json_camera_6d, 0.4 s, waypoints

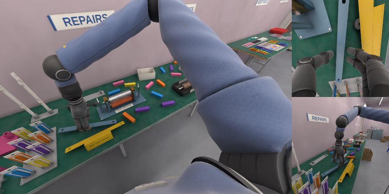R -341 148 635, -9 72 69, 24 69 -69, 39, tips 0 -32 176, 15 30 178, -15 30 178. Base. Camera 1371, 0 -71 -71
{"arm": {"position": [-0.341, 0.148, 0.635], "rotation": [0.966, -0.105, 0.237, 0.243, 0.686, -0.686], "gripper": 0.039, "thumb": [0.000, -0.032, 0.176], "index": [0.015, 0.030, 0.178], "middle": [-0.015, 0.030, 0.178]}, "base": [0.000, 0.000, 0.000]}

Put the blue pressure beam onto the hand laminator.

{"arm": {"position": [-0.340, 0.169, 0.656], "rotation": [0.967, -0.110, 0.231, 0.243, 0.683, -0.688], "gripper": 0.039, "thumb": [0.000, -0.032, 0.177], "index": [0.015, 0.030, 0.178], "middle": [-0.015, 0.030, 0.178]}, "base": [0.000, 0.000, 0.000]}
